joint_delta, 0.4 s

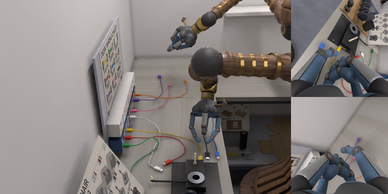R joints 78 108 -99 131 44 -54 -95, 716 -403 243, 77 -10 -63, -63 8 -78, 0, tips 0 26 137, 18 0 179, 0 -26 94, -17 0 179. L joints 23 103 -122 124 86 -105 4, 508 243 73, 7 74 -67, 6 66 74, 0, tips 0 -26 137, 17 0 178, 0 26 95, -18 0 179. Torso joints 187. Base. Camera 508 1443 962, 17 -85 -49, -98 -17 -6

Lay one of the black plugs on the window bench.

R500501501501501500500500t500508484i500500500m500501516r500500500 L453494478451576539566500t500492485i500500500m500499515r500500500 B500500500
